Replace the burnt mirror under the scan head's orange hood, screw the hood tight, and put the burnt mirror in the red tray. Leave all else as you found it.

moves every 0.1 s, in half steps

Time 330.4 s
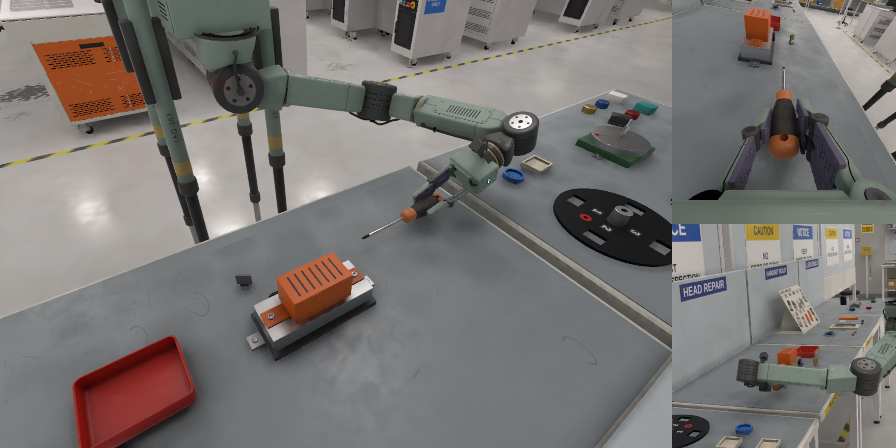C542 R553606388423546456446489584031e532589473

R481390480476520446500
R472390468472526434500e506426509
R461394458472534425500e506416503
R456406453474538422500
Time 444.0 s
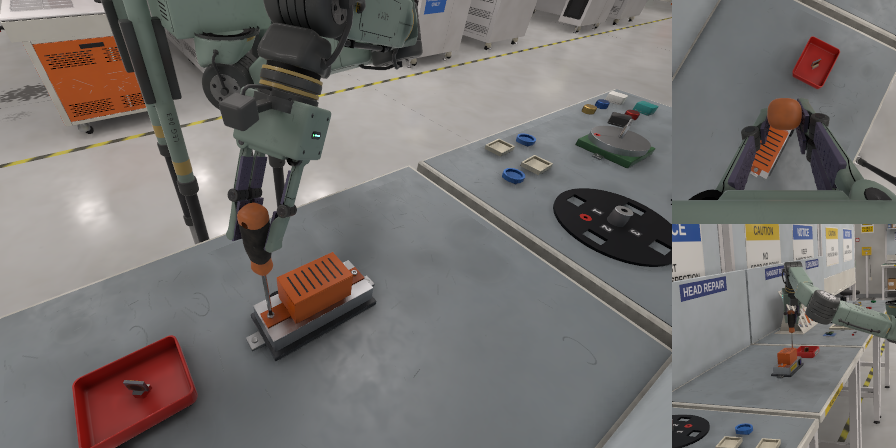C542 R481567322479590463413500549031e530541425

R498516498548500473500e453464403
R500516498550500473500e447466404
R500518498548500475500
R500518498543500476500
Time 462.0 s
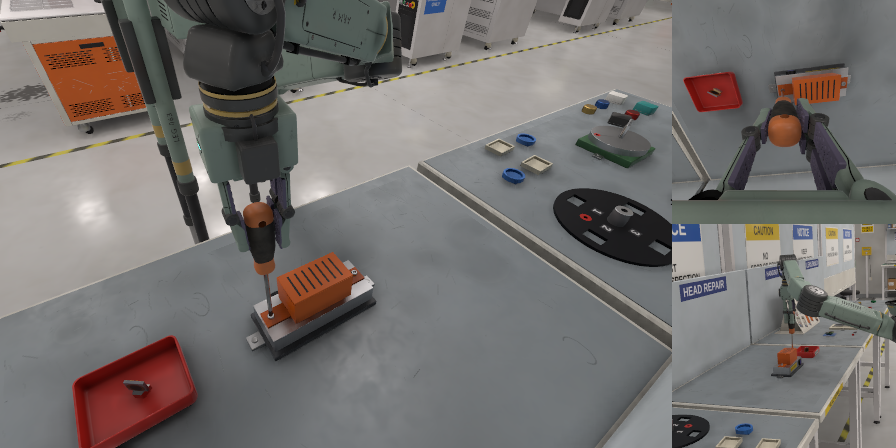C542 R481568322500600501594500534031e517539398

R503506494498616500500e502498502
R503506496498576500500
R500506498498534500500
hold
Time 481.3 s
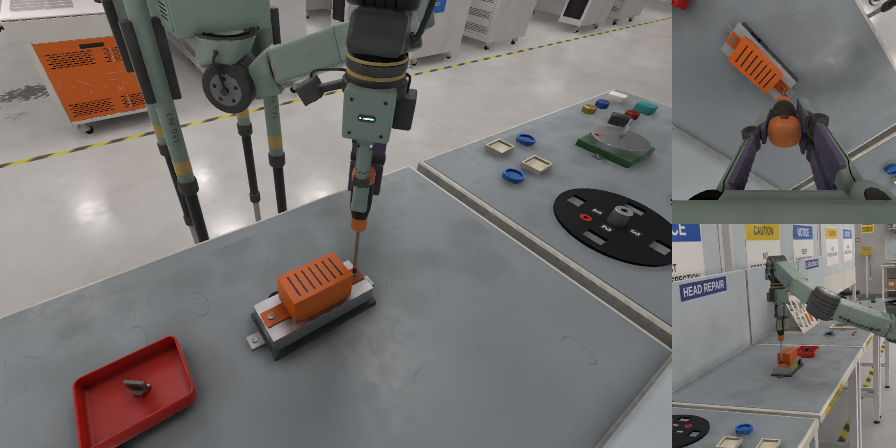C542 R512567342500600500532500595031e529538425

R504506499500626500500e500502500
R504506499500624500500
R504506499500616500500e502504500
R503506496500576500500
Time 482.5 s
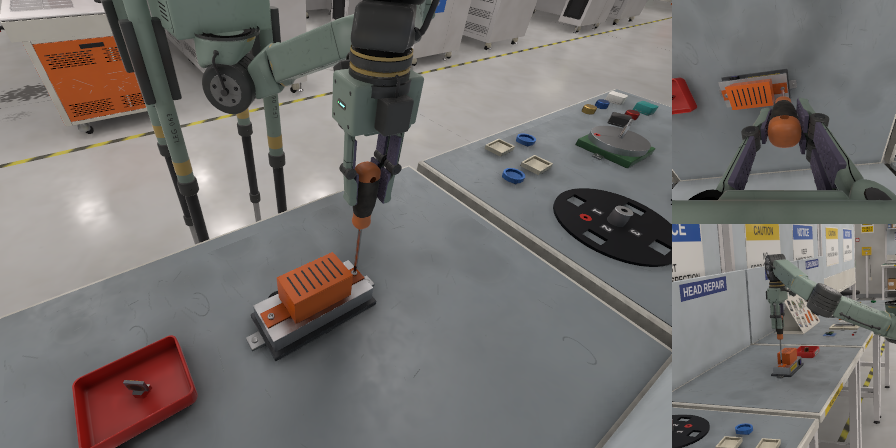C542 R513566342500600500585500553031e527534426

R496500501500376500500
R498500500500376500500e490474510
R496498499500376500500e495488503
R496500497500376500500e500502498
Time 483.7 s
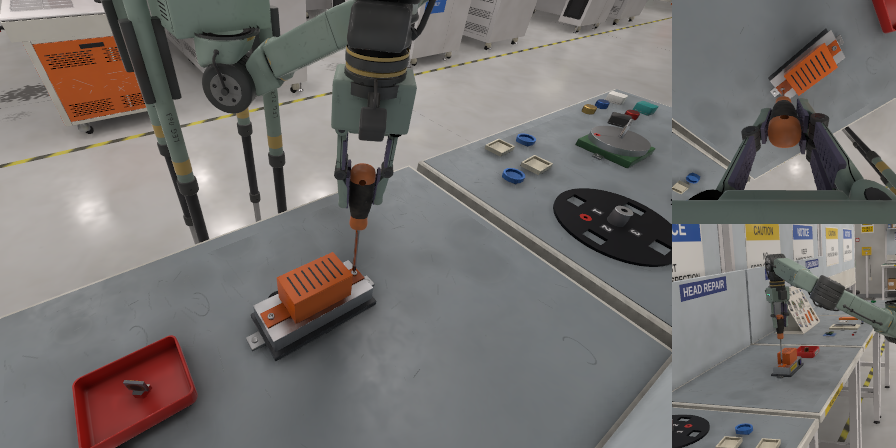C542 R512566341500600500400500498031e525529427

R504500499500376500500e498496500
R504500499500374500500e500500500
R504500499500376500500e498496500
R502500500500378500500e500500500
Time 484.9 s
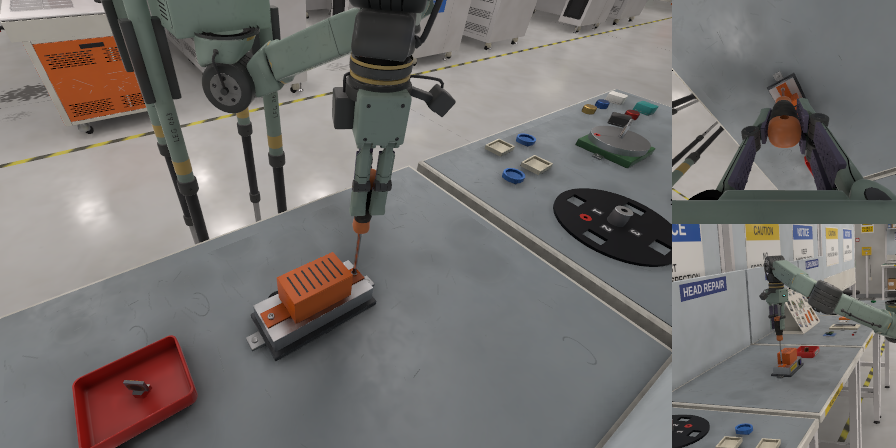C542 R513567340500600500499500400031e527533425

R498506500500624502500
R498506500500628502500
R498506500500626502500e505516493
R496506499500628500500e502506500
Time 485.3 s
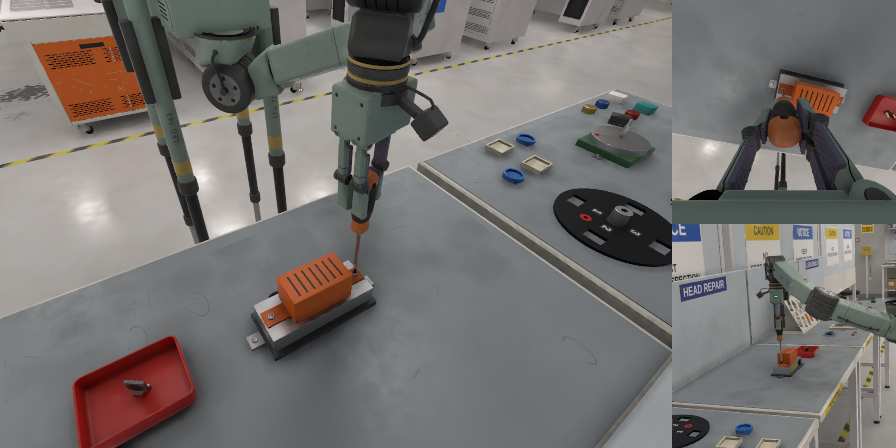C542 R512567340500600500423500437031e528538423

R498506502500626500500e503506505
R498506502500628502500e501502504
R500506502500624502500
R499506504500626500500e501500504
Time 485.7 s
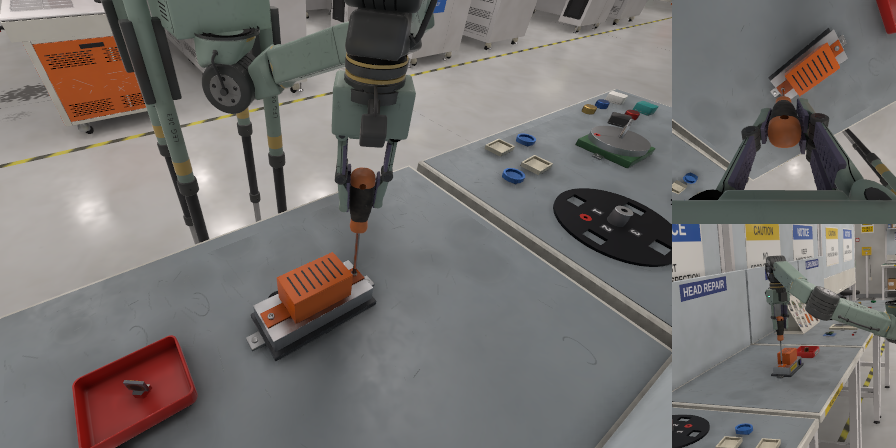C542 R512567341500600500402500518031e529538424

R499506504500628500500e504504503
R501506504500628500500e500494508
R502506502502628500500
R502506502502628500500e500498502
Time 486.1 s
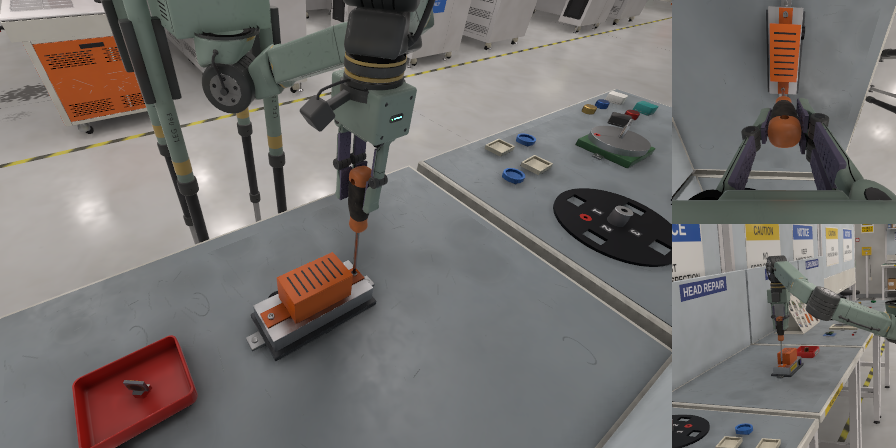C542 R512567342500600499452501588031e529538425

R502506500502626500500e502502502
R504506501500628500500e500496508
R504506501500630500500e502502502
R504506499500628500500e502502502
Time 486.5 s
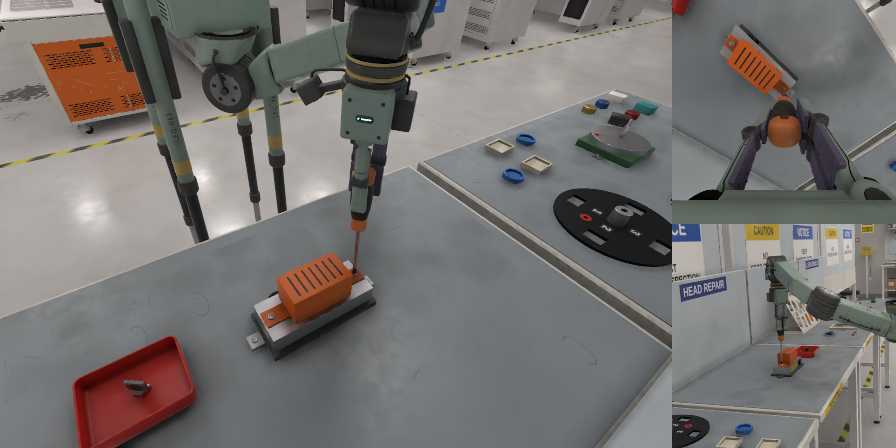C542 R512567342500600500537500593031e529538425

R504506499500626500500e500502500
R505506497500626500500
R505506497500620500500
R502506498500576500500
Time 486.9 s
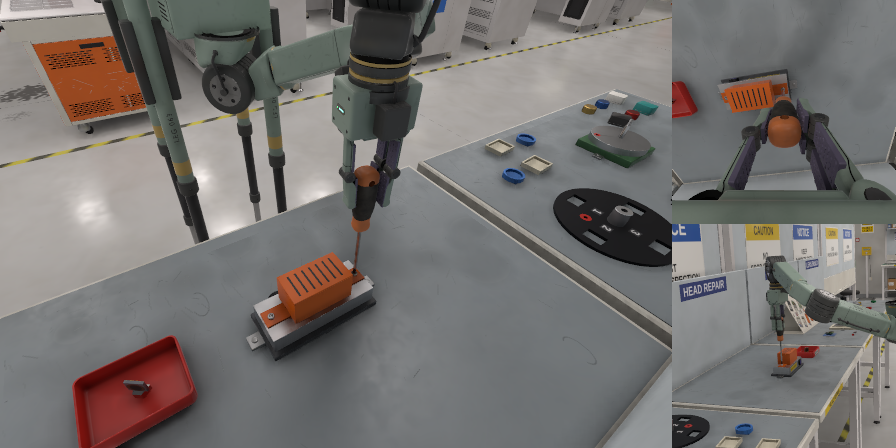C542 R513567342500600500595500532031e529540424

R500506500500532500500
R500506500
hold
hold
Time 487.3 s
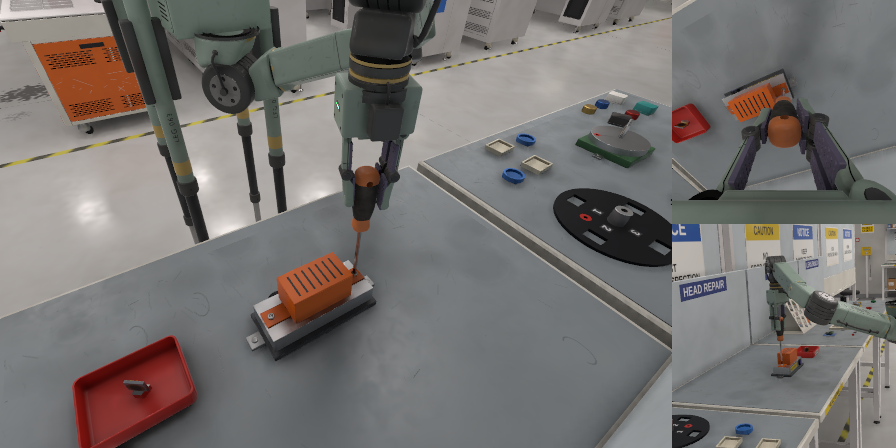C542 R513567342500600500598500519031e530541423

R500498500
R500490500500494500500
R500488500500452500500
R498492502500408500500
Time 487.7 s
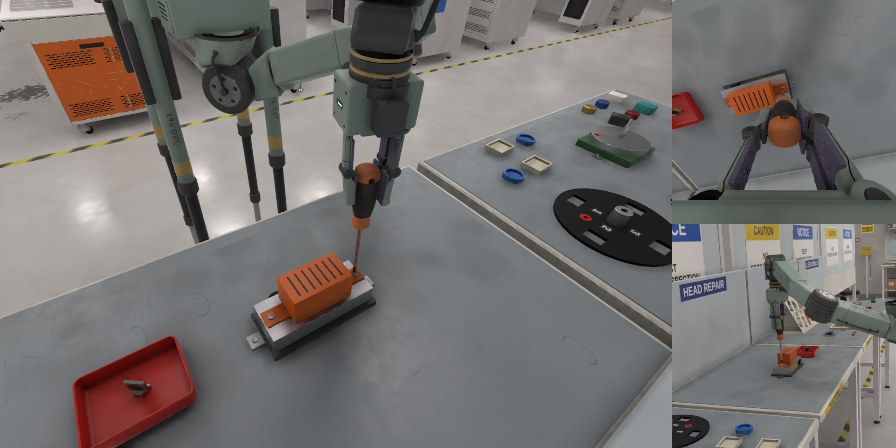C542 R513566342500600500592500540031e529540423

R498498502500382500500e490462519
R496500501500378500500
R496498501500378500500
R496500499500378500500
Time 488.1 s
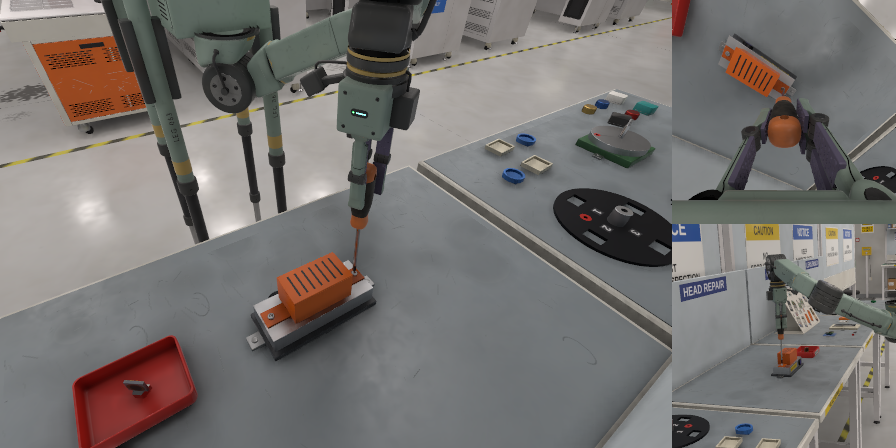C542 R512566342500600500530500595031e527532427

R498500498500374500500e486470510
R496498497500378500500e491484504
R498498498500376500500e498500498
R498500498500378500500e500500500
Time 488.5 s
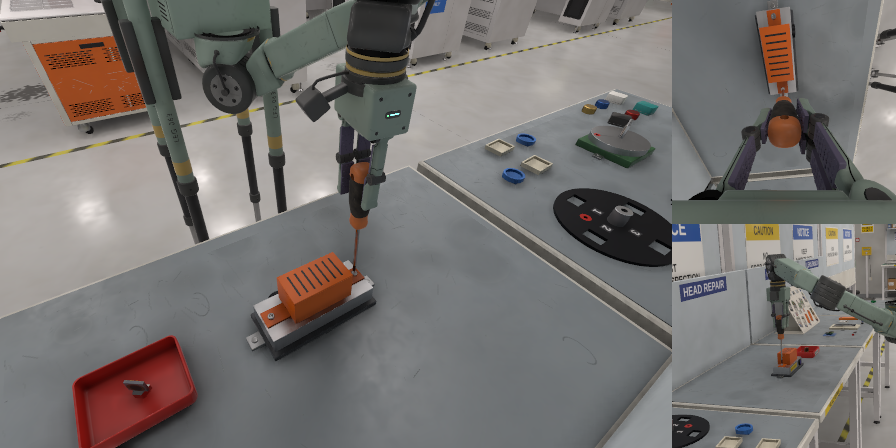C542 R512566342500600500447500585031e525529428

R499500496500376500500e501502496
R499498496500376498500e496496497
R501500496500378500500e501504494
R503500496500376500500e498496500
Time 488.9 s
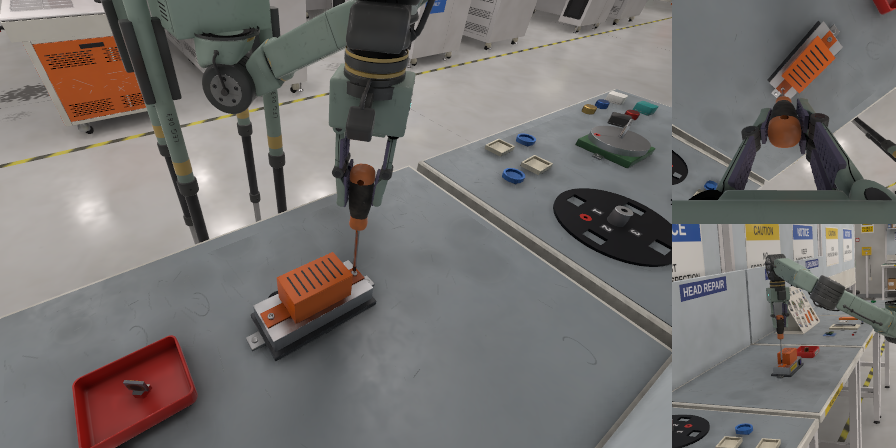C542 R512566341500600500401500514031e525529427

R503500496500380500500e501502496
R502498498500376500500e496494499
R502500498500376500500e500502498
R504500501500378500500e500500500
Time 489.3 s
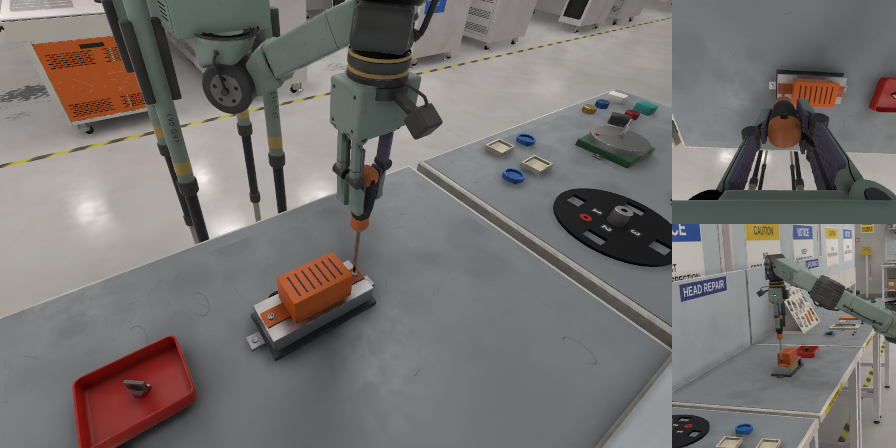C542 R512566340500600500426500433031e525528427

R504500501500378500500e502504498
R504500501500376500500e500498502
R504500501500378500500e500500500
R504504503502386500500e502502500
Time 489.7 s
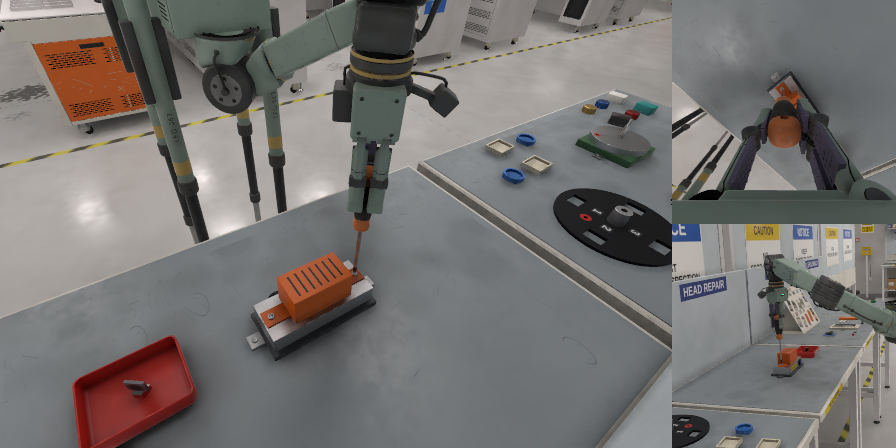C542 R513566340500600499502499400031e525529427

R502510502502426500500
R500514500500476500500
R498510500500544500500
R498506498500594500500
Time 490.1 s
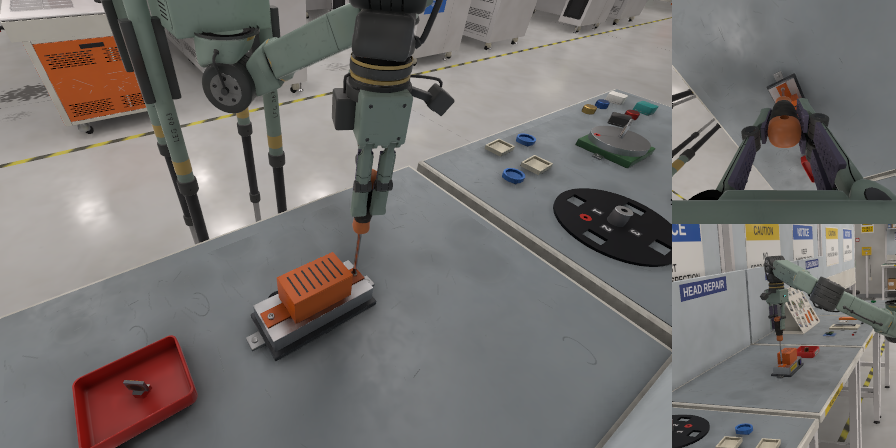C542 R513567341500600500505500400031e526530427

R496506497500620500500e518544483
R496506497500626502500
R496506499500628502500
R498506500500628502500e505516497
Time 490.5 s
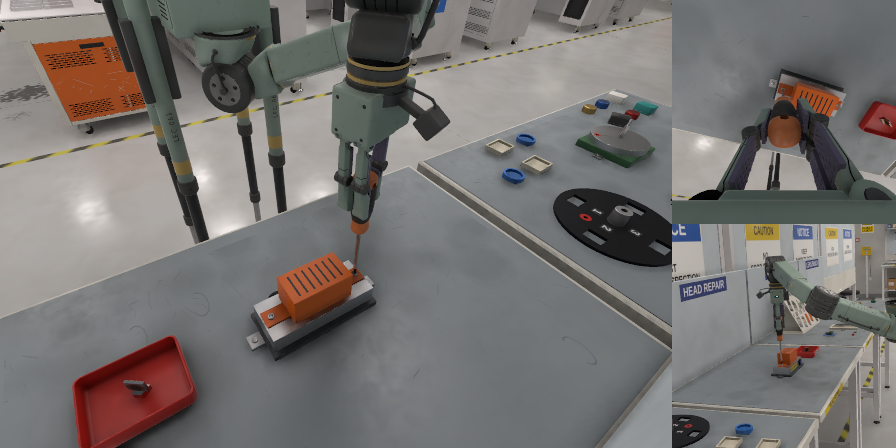C542 R512567340501600500427500432031e528537423

R498506502500628502500
R498506502500626502500e503504505
R498506502500626500500e503502507
R497506504500630500500e504504503
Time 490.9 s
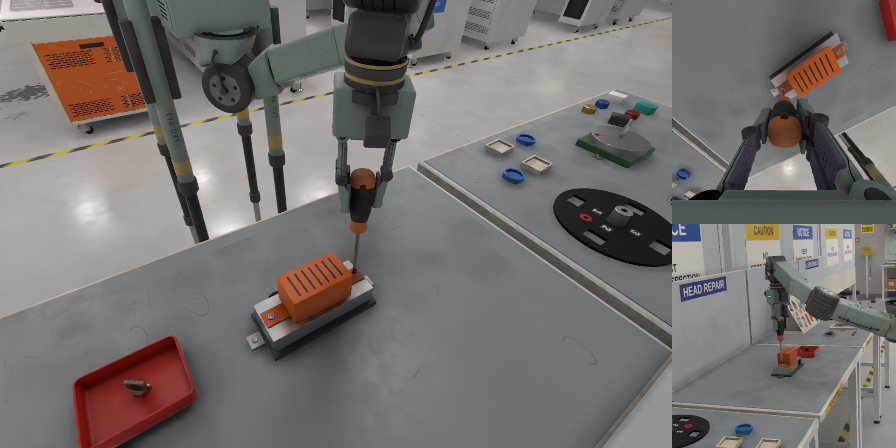C542 R512568341500600500401500512031e529538424

R499506504500628500500e501502504
R502506502502628502500e501502504
R502506502502626502500e499498504
R502506502502628500500
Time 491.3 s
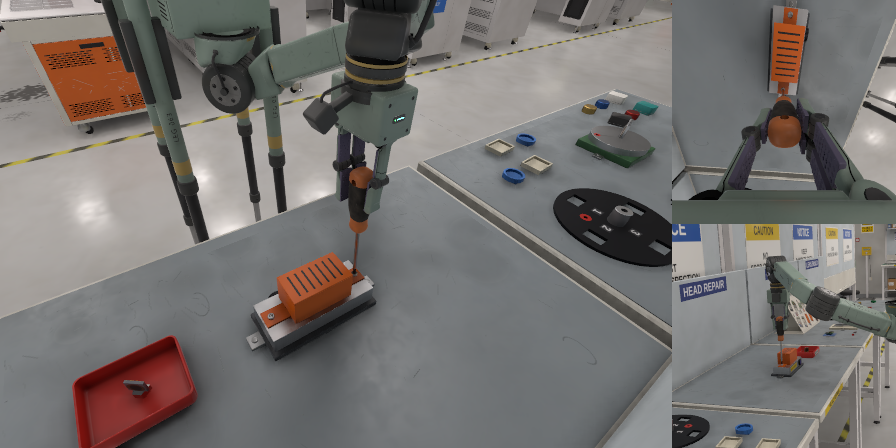C542 R512568342500600500446500584031e529538425

R502506502500628500500e501500504
R504506503500628500500e504504503
R504506501500628500500e499494506
R504506501500630500500e502506498
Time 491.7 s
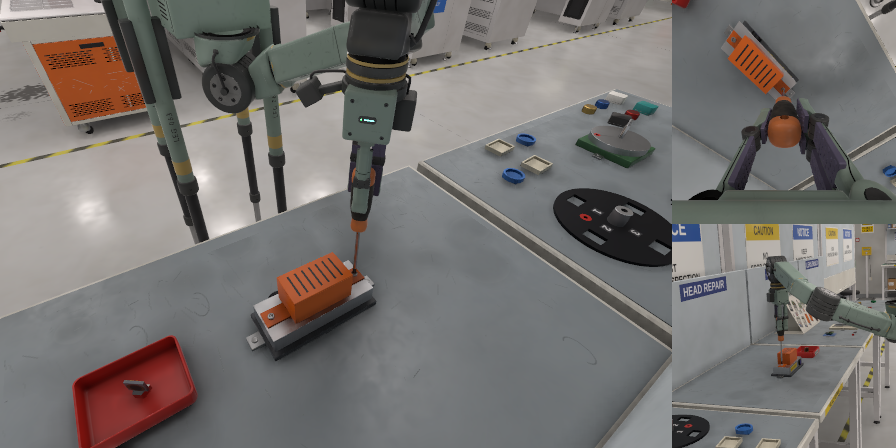C542 R512568342500600500531500595031e529538425

R504506499500628500500e500498502
R504506499500628500500e502504498
R503506496500626500500
R503506496500620500500
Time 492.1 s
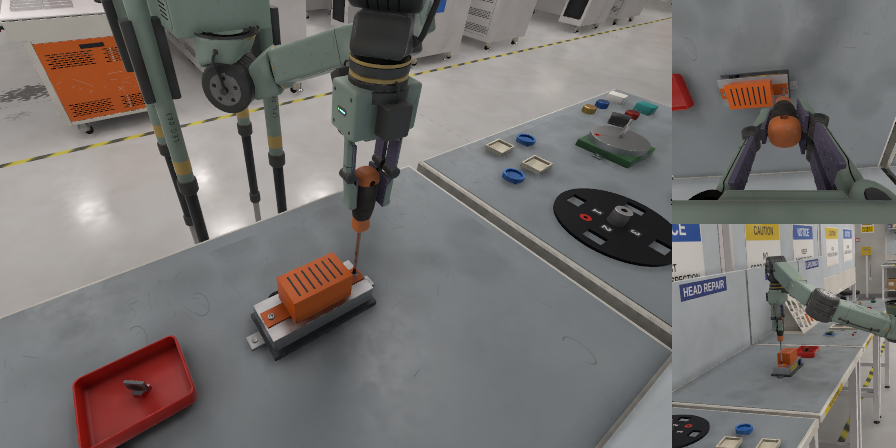C542 R513568342500600500593500537031e529539425

R502506498500580500500
R502506498500532500500
hold
hold
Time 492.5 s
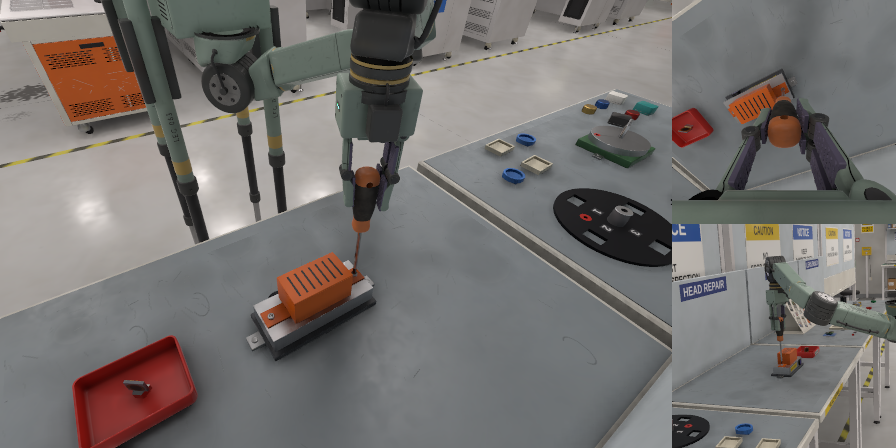C542 R513568342500600500599500514031e530542423

R500498500
R500490500500494500500
R498488502500452500500
R498492502500408500500
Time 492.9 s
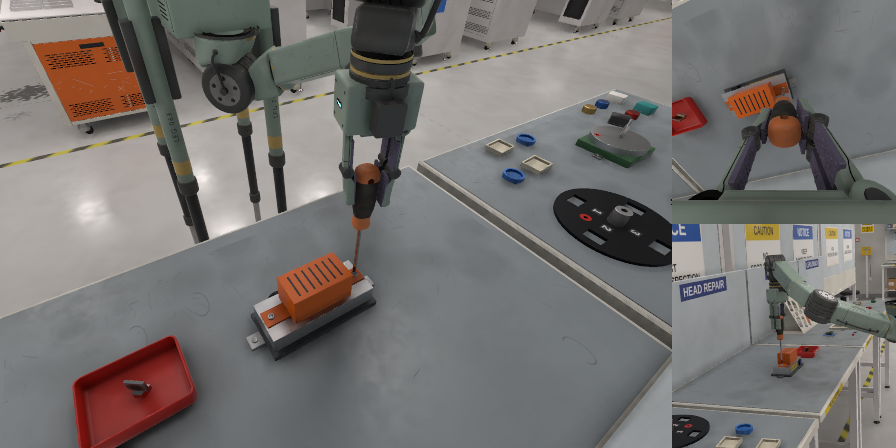C542 R513566342500600500594500534031e529540423

R498498502500382500500e488462518
R498500502500376500500
R496498501500378500500
R496498499500380500500
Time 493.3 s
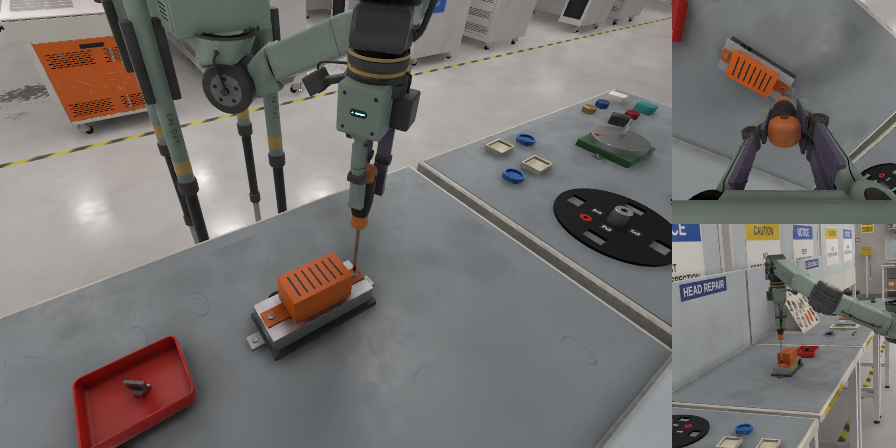C542 R512566342500600500535500594031e527533427

R496500497500376500500
R496500497500376500500e493484503
R498498498500376498500e498498498
R499500496500376500500e501502496
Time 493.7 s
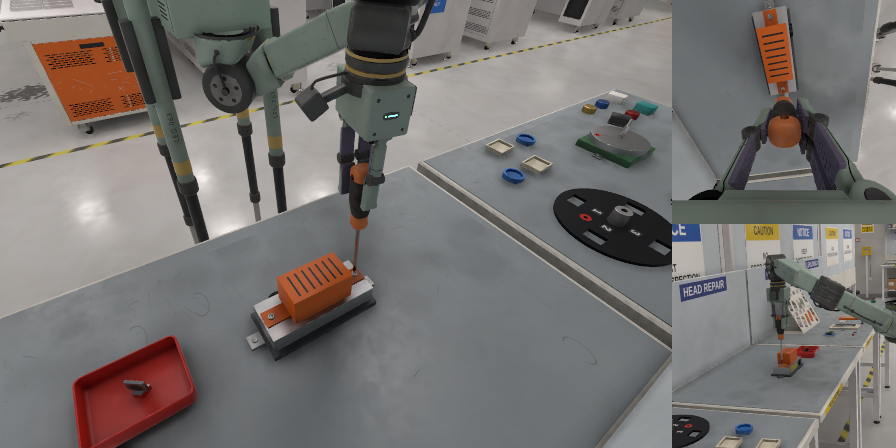C542 R512566341500600500451500587031e525529428

R499500496500378500500e498498498
R499500496500378500500e498498498
R500500498500378500500e502506498
R502500498500378500500e498498498
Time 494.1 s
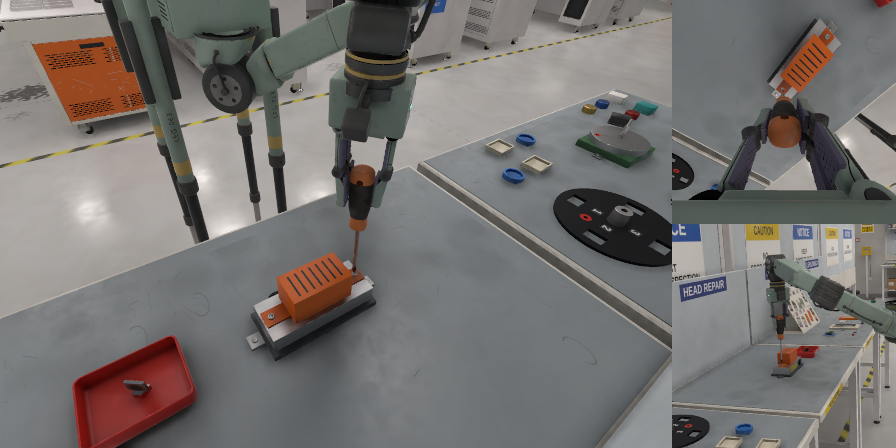C542 R512566341500600500402500519031e525529427

R502500498500378500500e500500498
R503498496500376498500e496494499
R502500498500378500500e500502498
R504500499500378500500e498498500
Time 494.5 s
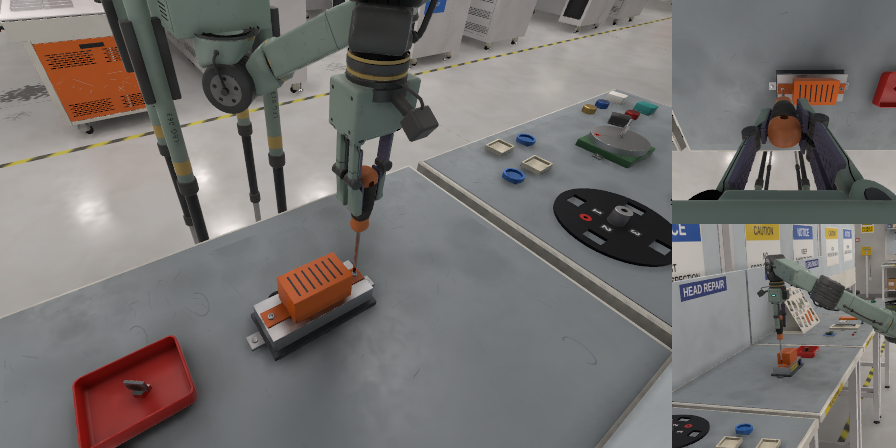C542 R512566340500600500422500437031e525529427

R504500501500378500500e502506498
R504498501500378500500e498494502
R504500503500376500500e502502500
R504502503500384500500
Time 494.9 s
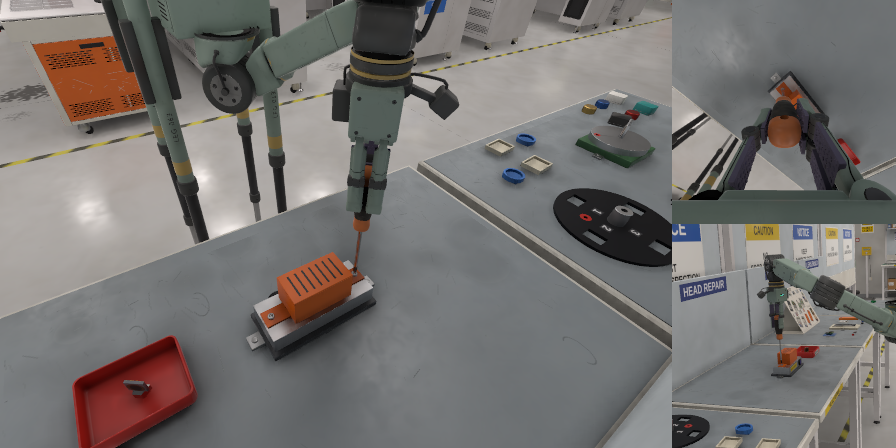C542 R513566341500600500497500400031e525528427

R502510502500424500500
R500514500502478500500
R498510498500544500500e512524492
R498506498500592500500e517538487
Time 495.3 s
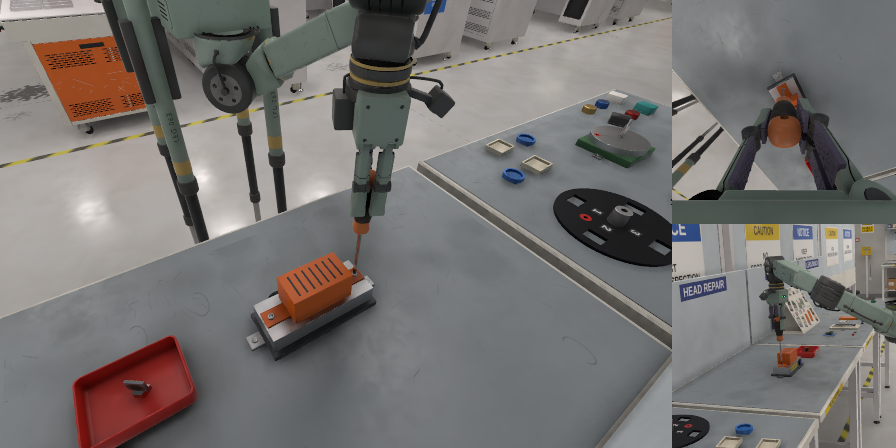C542 R513568341500600500500500400031e525529427

R498506498500620500500
R498506500500624502500e512528492
R498506500500622502500
R496506501500624500500
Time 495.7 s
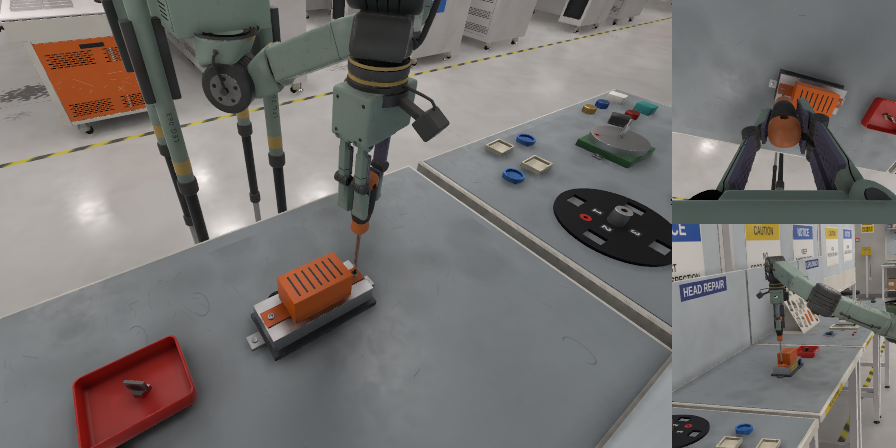C542 R512568340500600500425500434031e527535425

R496506501500626500500
R498506502500628500500e504512499
R500506502500626502500
R500506502500624502500e501498506
